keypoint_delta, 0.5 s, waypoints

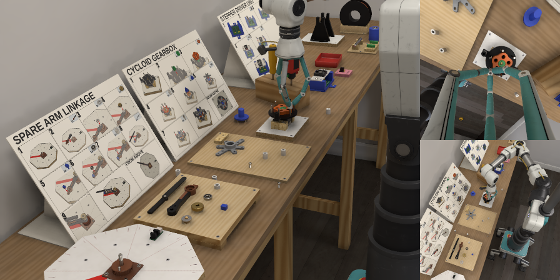R 198 675 1585, 0 100 0, 46 0 89, 9, tips 0 -10 199, 10 6 199, -10 6 199. Camera 770, -3 44 90, 100 6 0

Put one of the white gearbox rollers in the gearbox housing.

R500514500503500508495500492t500506498i490495496m510494496
